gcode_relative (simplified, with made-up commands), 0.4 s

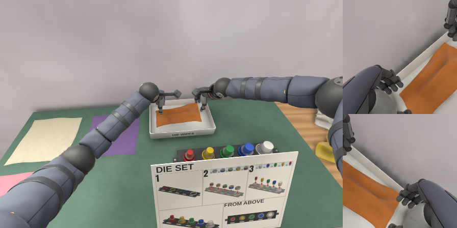R 685 -144 111, 1 7 -100, 97 23 2, 46, tips 14 17 124, 21 78 125, 4 78 125, -12 78 122, -28 80 110. L 667 48 112, 3 -6 -100, -100 5 -3, 46, tips 15 -17 124, 21 -78 125, 4 -77 125, -13 -78 122, -28 -80 110. Base. Head 0 48. Camera 129 0 662, 67 0 -74, 0 -100 0

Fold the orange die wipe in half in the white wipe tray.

T1 G91 G1 X5.1 Y2.2 Z-9.4 A0.0 B0.0 C0.0 S38.3
T1 M100 (thumb) 0.2 6.4 -0.5
T1 M100 (index) 0.0 -2.9 0.0
T1 M100 (middle) 0.0 -2.1 0.0
T1 M100 (ring) 0.0 -3.9 0.0
T1 M100 (little) 0.0 -4.3 -0.8
T2 G91 G1 X0.0 Y0.0 Z0.0 A0.0 B0.0 C0.0 S46.3
